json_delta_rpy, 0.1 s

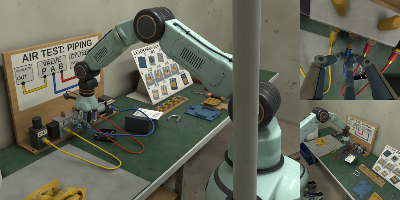R 623 38 62, 12 1 -99, -21 -98 -3, 5, tips 0 -22 145, 6 1 147, -3 1 146. Base. Camera -247 815 676, 53 -75 -40, -81 -58 2

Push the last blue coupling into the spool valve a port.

{"arm": {"grip": 0.16, "thumb": {"thumb_x": 0.0, "thumb_y": -5.0, "thumb_z": 4.0}, "index": {"index_x": 5.0, "index_y": 3.0, "index_z": 9.0}, "middle": {"middle_x": -6.0, "middle_y": 4.0, "middle_z": 9.0}}}
